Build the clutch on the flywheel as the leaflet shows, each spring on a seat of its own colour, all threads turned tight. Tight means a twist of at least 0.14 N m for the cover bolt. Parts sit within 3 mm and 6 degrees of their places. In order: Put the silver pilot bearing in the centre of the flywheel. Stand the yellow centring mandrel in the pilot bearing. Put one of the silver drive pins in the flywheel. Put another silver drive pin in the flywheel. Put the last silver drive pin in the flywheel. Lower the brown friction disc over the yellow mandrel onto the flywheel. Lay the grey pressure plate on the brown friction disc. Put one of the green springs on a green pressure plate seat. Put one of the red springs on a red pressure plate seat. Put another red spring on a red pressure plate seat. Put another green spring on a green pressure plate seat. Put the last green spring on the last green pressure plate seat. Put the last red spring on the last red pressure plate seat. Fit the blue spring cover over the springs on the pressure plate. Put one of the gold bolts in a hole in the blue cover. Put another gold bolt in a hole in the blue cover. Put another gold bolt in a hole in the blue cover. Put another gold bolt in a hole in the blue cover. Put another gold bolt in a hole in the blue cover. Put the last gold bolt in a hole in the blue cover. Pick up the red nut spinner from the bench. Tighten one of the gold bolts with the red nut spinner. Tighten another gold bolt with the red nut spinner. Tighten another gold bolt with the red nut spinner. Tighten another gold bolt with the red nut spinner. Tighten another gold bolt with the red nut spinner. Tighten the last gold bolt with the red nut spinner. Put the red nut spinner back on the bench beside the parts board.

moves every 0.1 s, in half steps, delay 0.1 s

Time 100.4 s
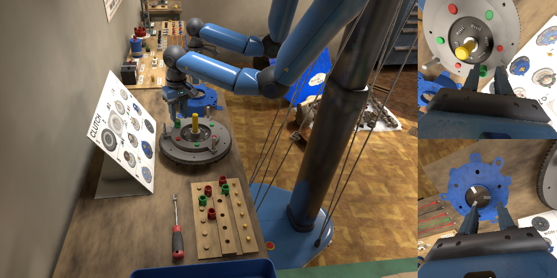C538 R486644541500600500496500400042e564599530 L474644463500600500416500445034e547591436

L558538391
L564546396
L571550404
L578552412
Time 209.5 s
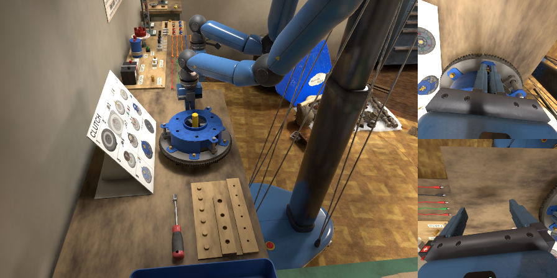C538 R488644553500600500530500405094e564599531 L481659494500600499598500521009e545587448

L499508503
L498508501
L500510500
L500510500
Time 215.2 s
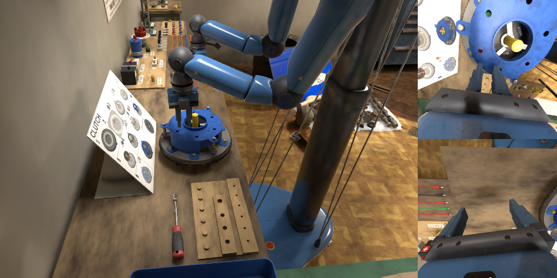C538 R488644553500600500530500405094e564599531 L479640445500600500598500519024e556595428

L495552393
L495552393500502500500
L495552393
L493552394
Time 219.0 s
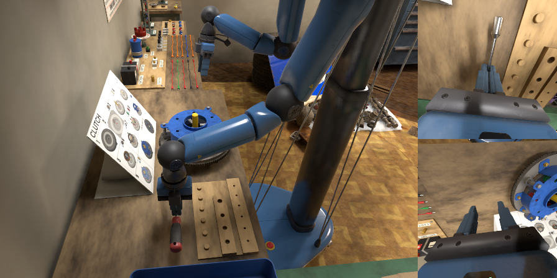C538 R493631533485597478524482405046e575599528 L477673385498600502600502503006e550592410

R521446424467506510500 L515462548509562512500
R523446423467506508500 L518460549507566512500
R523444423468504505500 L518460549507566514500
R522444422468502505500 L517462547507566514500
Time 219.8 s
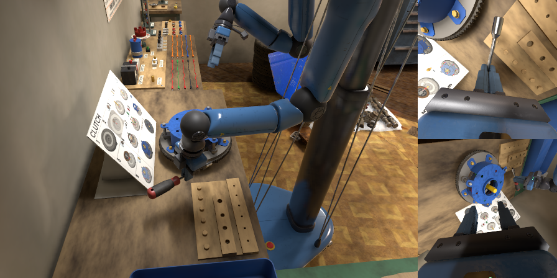C538 R504607499476575438521442422046e590597527 L485656406486597519556524420006e568598418

R525444427466496495500 L517464547501564521500
R522452437472496493500 L517464547502564523500
R516464451479496495500 L517462547503564525500
R507480474487498498500 L517462547501564525500
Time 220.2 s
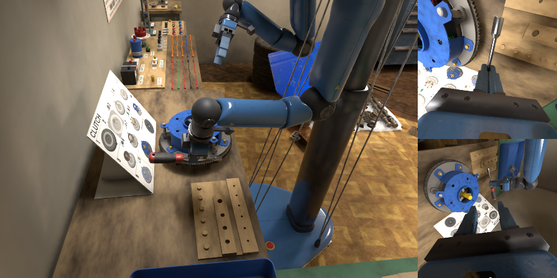C538 R509595485480560423520425437046e592596529 L488648416481594528507530405006e575599420

L516462545499564526500
R500500500 L516464545499562526500
L516464545500562528500
L516462545500562528500
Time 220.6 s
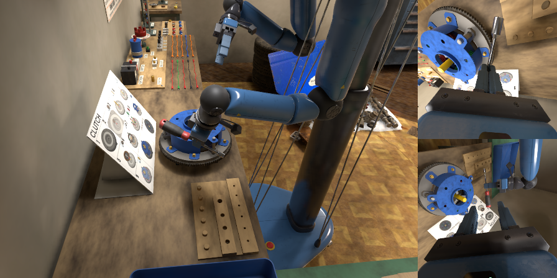C538 R510594483481557420520423440046e593596529 L492640426479590537456525414006e581599422

L516462545498560530500
L518464544499560532500
L518464544499560532500
L518462544497560533500
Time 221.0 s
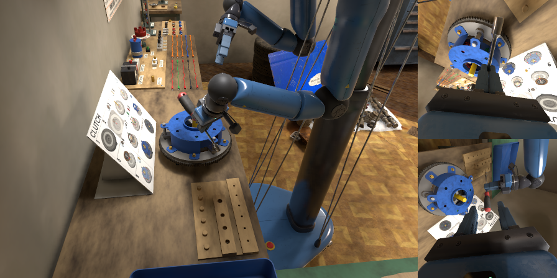C538 R510594483481557420520423440046e593596529 L496631436477586546418508444006e585599423

L518464544497560533500
L517466541498558535500
L514466539497554533500
L512474532499542526500
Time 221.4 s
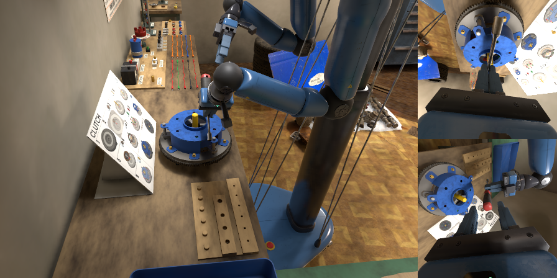C538 R510594483481557420520423440046e593596529 L500624446478581554402483486006e588599423

L510482522501528519500
L506490511502514510500
hold
hold
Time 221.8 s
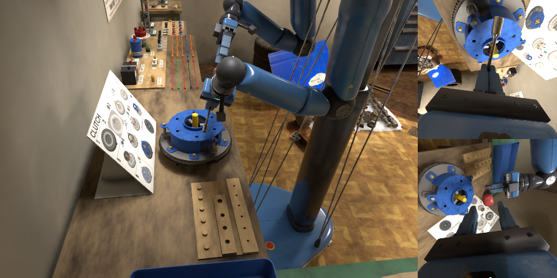C538 R510594483481557420520423440046e593596529 L501620450479579558404472503006e589599423

hold
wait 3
R496512482
R491524465
R491530458502500499500
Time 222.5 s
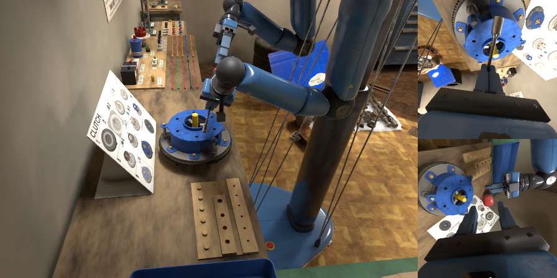C538 R510595481481557420520423440046e593596530 L501620450479579558404472503006e589599423

R489530459
R489528459
R489528459
R490528461
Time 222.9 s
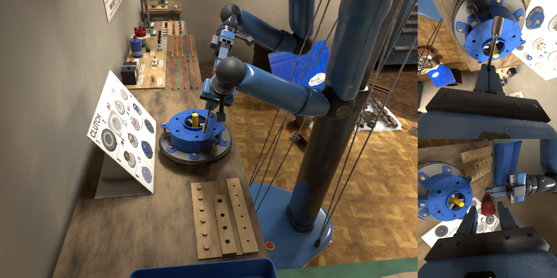C538 R508601473481558421520423439046e592596534 L501620450479579558404472503006e589599423

R492528460
R491526465
R493522469
R496512482
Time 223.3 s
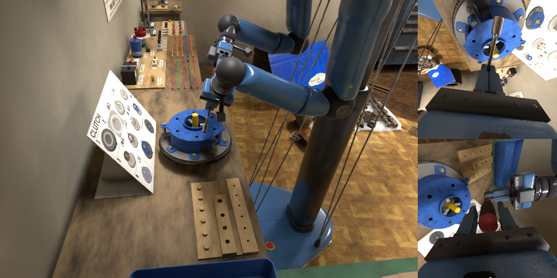C538 R505608463481558421520423439046e588597536 L501620450479579558404472503006e589599423

hold
hold
R501498502500500500460
R500500500500500500460
R500500500500500500460
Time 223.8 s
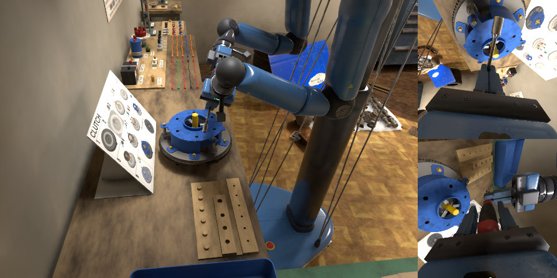C538 R505610461481558421520423439046e587597536 L501620450479579558404472503006e589599423

hold
R502498499500500500460
R502500499500500500469
hold
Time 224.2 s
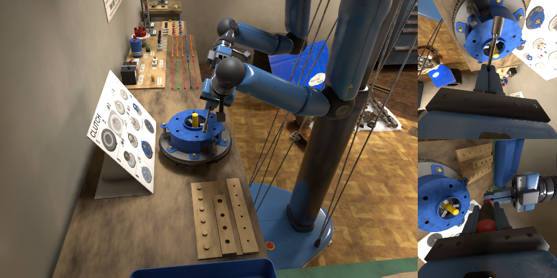C538 R505610461481558421520423439031e587597536 L501621450479579558404472504006e589599423

hold
hold
hold
L500500500500500500518
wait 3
L500498500
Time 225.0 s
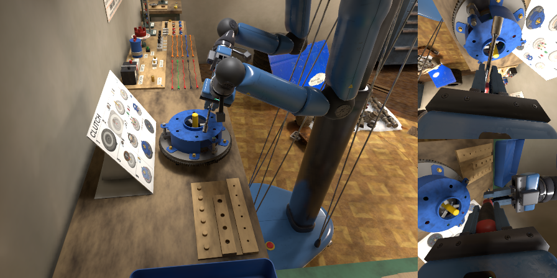C538 R505610461481558421520423439030e588597536 L501621450479579558404472504022e589599423

hold
L502490493
L508474480
L511462472
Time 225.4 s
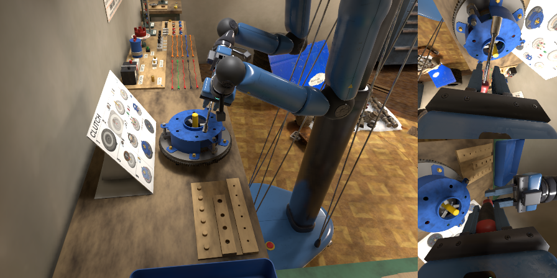C538 R505610461481558421520423439030e587597536 L501619449479579558404472504024e589599423

R500498500 L511460472
L507470478
L503486490
hold
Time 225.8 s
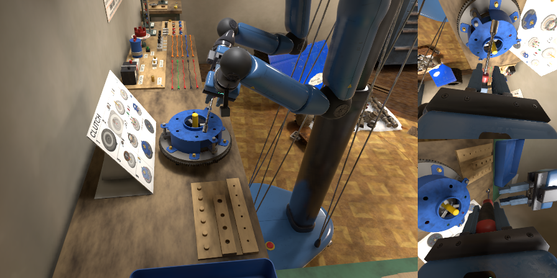C538 R505610461481558421520423439030e587597536 L503612443479579558404472503024e587599423

hold
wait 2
B497497500
B491491500
B485484500
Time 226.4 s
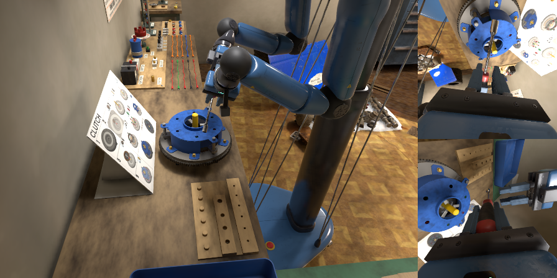C538 R505610461481558421520423439030e588597537 L503612444479579558404472504024e587599424

B479478500
B475473500
B471470500
L503498503 B469468500
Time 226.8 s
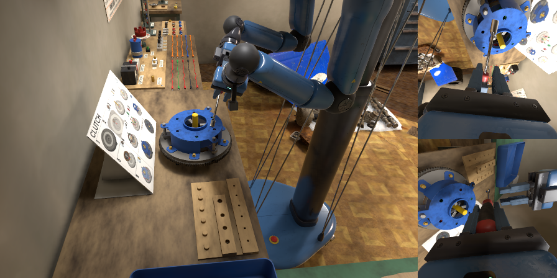C538 R512610471481558421520423439030e595597547 L511612453479579558404472504024e595599433

B468466500
B468466500
B469468500
B471470500
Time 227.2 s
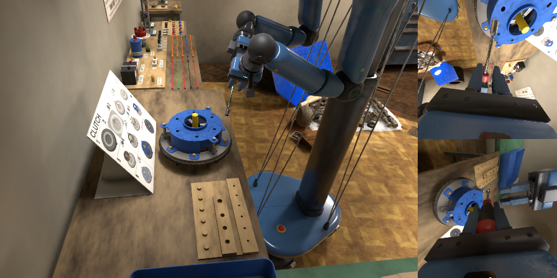C538 R525610487481558421520423439030e608597563 L524612470479579558404472504024e607599450

B475473500
B479478500
B484484500
B490489500
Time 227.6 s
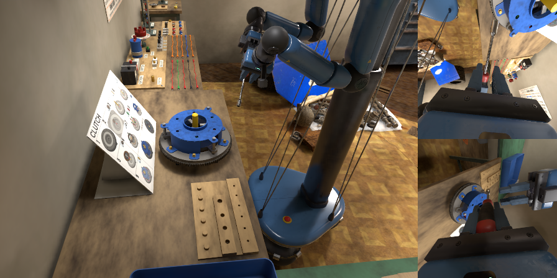C538 R536610501481558421520423439030e618597576 L535611484479579558404472504024e618599463

B496495500
hold
hold
hold
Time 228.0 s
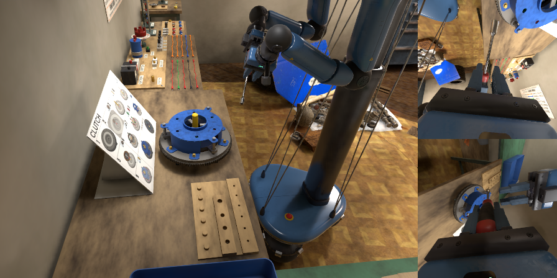C538 R538610504481558421520423439030e620597579 L537612487479579558404472504024e620599466

hold
hold
R496498495507492506500 L498506477494498502500
R488498485514480514500 L492516448489496504500
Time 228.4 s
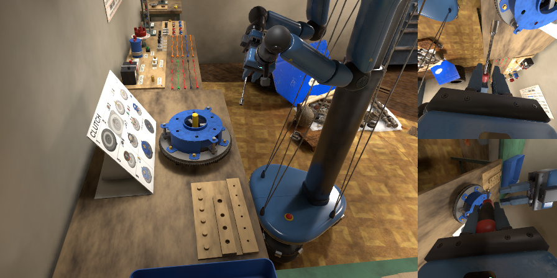C538 R537610503481558421520423439030e620597579 L536612486479579558404472504024e620599466

R476496470523468523500 L488522428485494505500
R468498459531456531500 L491524416481492507500
R465496451536446536500 L497526410481492505500
R464498449537438538500 L503524409480494503500
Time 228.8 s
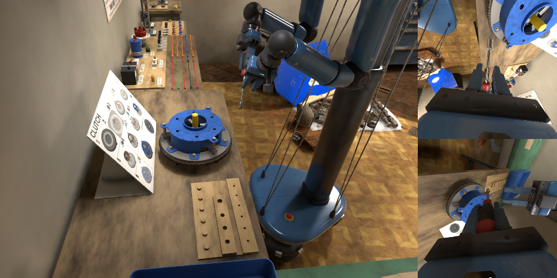C538 R534610499487566426541436435030e607599574 L535615474475583550405469503024e620599467

R467500444536434536500 L509522414479494501500
R469500443536434534500 L516522415481494501500
R470502441533432533500 L522522413480494499500
R471506438533430531500 L526522414480496497500
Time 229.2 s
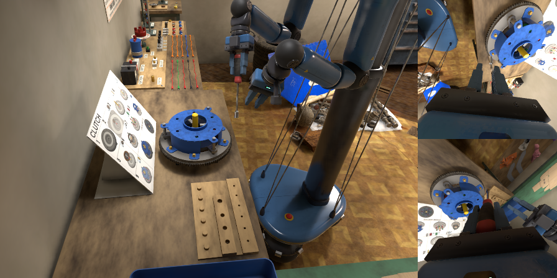C538 R526610486498585447587475457030e585596559 L537621452470589535405468503024e619599468

R475510437533428526500 L531522416482496496500
R477514438532426524500 L537520420483496494500
R480516439532424523500 L544518422482496492500
R484518440530426519500 L547518425482496492500
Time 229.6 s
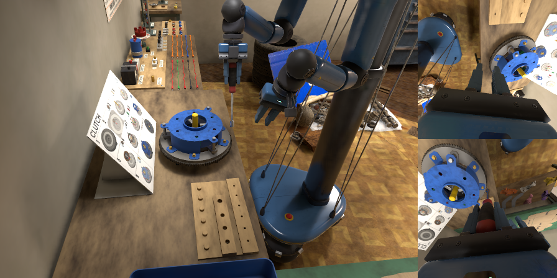C538 R520612473503595468600497500030e571587541 L542625436472593523405470504024e618599468

R486518445527432516500 L553518430484496491500
R490518455523442511500 L558518432486498490500
R495514468517458506500 L563516434487498488500
R496510478510472505500 L565514440488498485500
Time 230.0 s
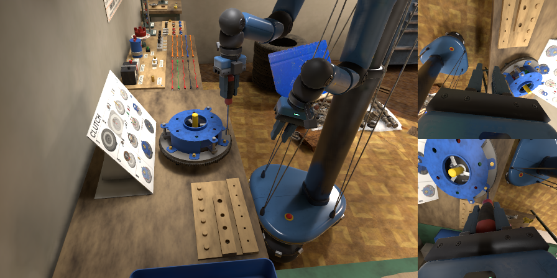C538 R517616461501600491585504552030e565575524 L553629420477597511403477504024e618599469

R498510490505486502500 L569512445488498485500
R499508498 L573512450491498486500
R501506502 L577512455493498486500
L577512459494498483500
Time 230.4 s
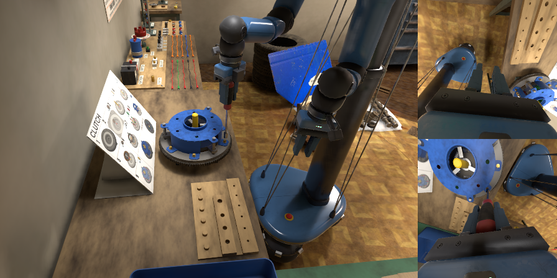C538 R516619456499600499574501567030e564572520 L570633405488599502401488504024e617599469

L565510468495500485500
L551506477496500489500
L528502490
L509500497
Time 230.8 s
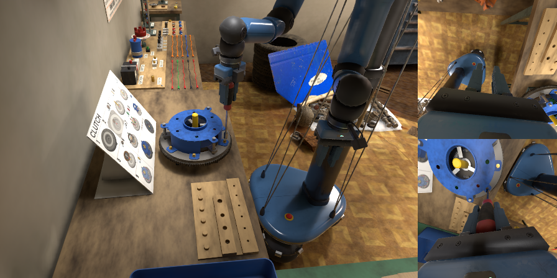C538 R516620457499600499574501567030e564572521 L585635398498600499400498504024e616599469

hold
hold
hold
hold
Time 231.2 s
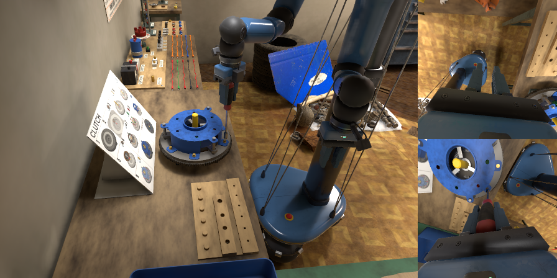C538 R516620457499600499575501567030e564572521 L586635398499600498400499504024e616599469

hold
hold
L498500501
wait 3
R497506499501498502500
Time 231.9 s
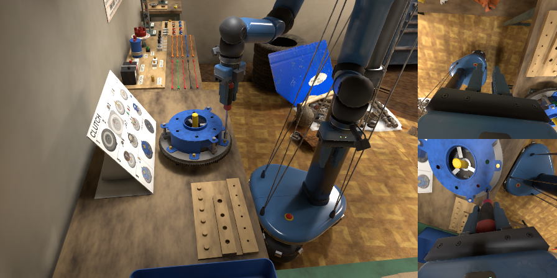C538 R516620457499600499575501567030e564572521 L586635398499600498400499504024e616599469

R497514497
hold
R500502500
hold
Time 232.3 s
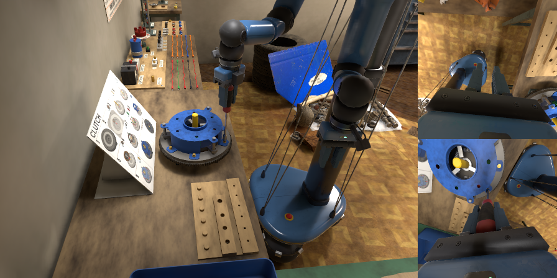C538 R516622456499600499574502567030e564572520 L586635398499600498400499504024e616599469

hold
R500500500
R499502498500502500500
R499502498500510500500
R500502500500518500500
R501502502500526500500
